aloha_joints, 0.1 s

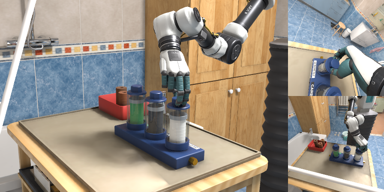R joints 36 18 81 40 -88 -38, 579 -291 991, 0 -1 -100, 76 65 -1, 31, tips 14 22 124, 24 68 125, 6 69 125, -10 40 60, -21 40 54. Torso joints 447. Base. Camera 1429 112 1244, -83 -50 -25, -52 85 0
[0.622, 0.314, 1.408, 0.703, -1.543, -0.665, 0.32, 0.014, 0.022, 0.124, 0.024, 0.068, 0.125, 0.006, 0.069, 0.125, -0.010, 0.040, 0.060, -0.021, 0.040, 0.054, 0.447, 0.000, 0.000, 0.000]

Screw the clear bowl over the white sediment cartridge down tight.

[0.522, 0.210, 1.556, 0.314, -1.446, -0.163, 0.17, 0.016, 0.030, 0.123, 0.023, 0.064, 0.124, 0.006, 0.066, 0.124, -0.010, 0.041, 0.058, -0.021, 0.040, 0.053, 0.447, 0.000, 0.000, 0.000]
